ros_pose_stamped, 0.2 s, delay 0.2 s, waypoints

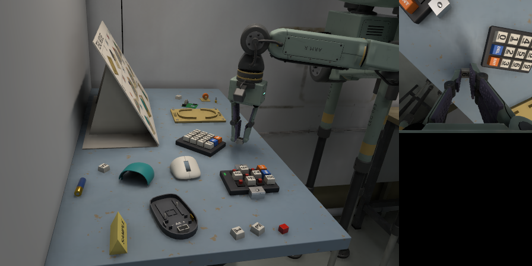R 601 283 43, 1 1 -100, 85 -53 1, 16. Base. Camera 843 1054 396, -15 -90 -41, -99 13 7
pose: {position: {x: 0.6011, y: 0.2831, z: 0.0433}, orientation: {x: 0.874, y: 0.485, z: 0.007, w: 0.000}}
gripper: {position: 0.0161}
base: {forward: 0.0000, left: 0.0000, turn_left: 0.000}

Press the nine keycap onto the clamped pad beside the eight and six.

pose: {position: {x: 0.6045, y: 0.3004, z: 0.0710}, orientation: {x: 0.933, y: 0.337, z: 0.120, w: -0.045}}
gripper: {position: 0.0080}
